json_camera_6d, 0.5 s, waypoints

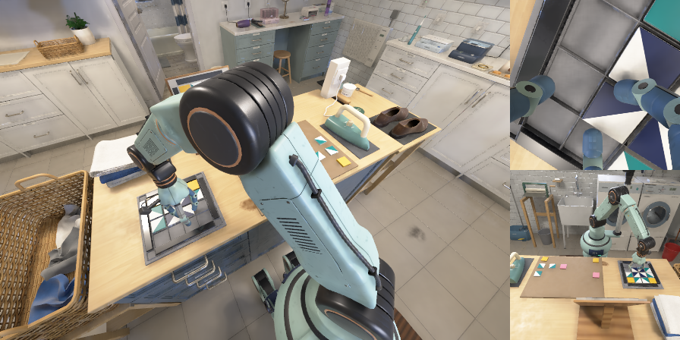R -241 150 596, 11 77 63, -43 -53 73, 52, tips 0 -44 147, 26 11 149, -27 13 149. Base. Camera 601, 0 -61 -79
{"arm": {"position": [-0.241, 0.150, 0.596], "rotation": [-0.894, 0.355, -0.273, -0.433, -0.528, 0.730], "gripper": 0.052, "thumb": [0.000, -0.044, 0.147], "index": [0.026, 0.011, 0.149], "middle": [-0.027, 0.013, 0.149]}, "base": [0.000, 0.000, 0.000]}

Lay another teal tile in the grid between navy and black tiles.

{"arm": {"position": [-0.208, 0.117, 0.588], "rotation": [-0.894, 0.355, -0.273, -0.433, -0.529, 0.730], "gripper": 0.068, "thumb": [0.000, -0.042, 0.147], "index": [0.036, 0.021, 0.147], "middle": [-0.037, 0.021, 0.147]}, "base": [0.000, 0.000, 0.000]}
